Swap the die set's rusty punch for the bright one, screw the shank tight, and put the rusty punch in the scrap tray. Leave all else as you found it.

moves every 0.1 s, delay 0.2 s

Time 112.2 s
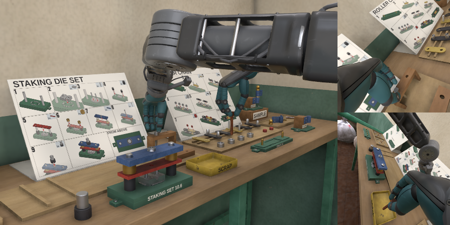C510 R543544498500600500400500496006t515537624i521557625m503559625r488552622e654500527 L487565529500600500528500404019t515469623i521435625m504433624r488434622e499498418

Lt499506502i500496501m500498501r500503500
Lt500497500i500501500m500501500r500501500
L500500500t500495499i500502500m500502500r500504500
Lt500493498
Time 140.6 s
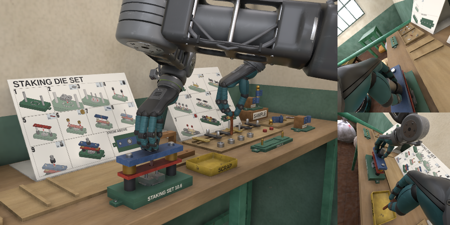C510 R543544498500600500400500496005t515537624i521556625m503558625r488552622e654500527 L485558460500600500562500579028t516475624i521432625m504431625r487437622e490489395

L501500499500563500500t499486497i500508498
L501500498500564500500t499484496i499509498m500504499
L500500498500563500500
L500500498500562500500e504513439
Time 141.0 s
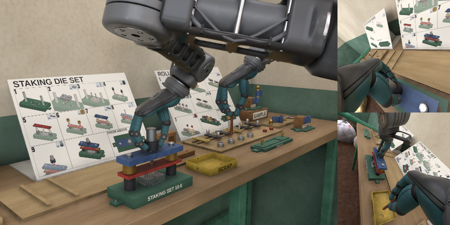C510 R543544498500600500400500496005t515537624i521556625m503558625r488552622e654500527 L486558460500600500600500507029t516475624i522432625m504431625r487437622e487485380

L500500498500557500500i499510497
L500500498501551500500
L499500498501546500500
L498499498501542500500
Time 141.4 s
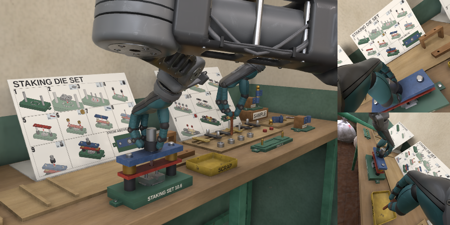C510 R543544498500600500400500496005t515537624i521556625m503558625r488552622e654500527 L486558460500600499572499431028t517474624i521431626m504431625r487437622e488489357

L498499499501539500500e504501486
L498499499500537500500
L498499499500536500500t498486496i500511497m500506498
L498499499500536500500
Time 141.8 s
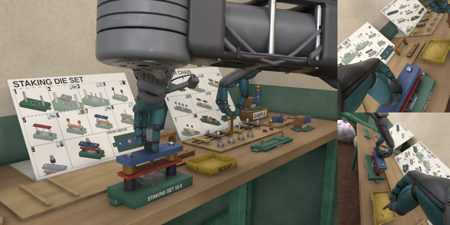C510 R543544498500600500400500496005t515537624i521556625m503558625r488552622e654500527 L486558459500600500522500402028t516474624i521431625m504430625r487437622e490493347

L498499499500536499500e496499513
L497499500500537499500
L497499500500541500500
L497499500500545500500e493498532
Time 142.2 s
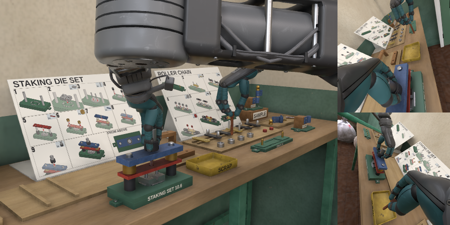C510 R543544498500600500400500496005t515537624i521556625m503558625r488552622e654500527 L486558459500600499471499404028t515474624i521431625m504430625r487437622e489493349

L498499500500550500500
L498499501500557500500
L498499501499562500500e496501561
L498499502499564500500
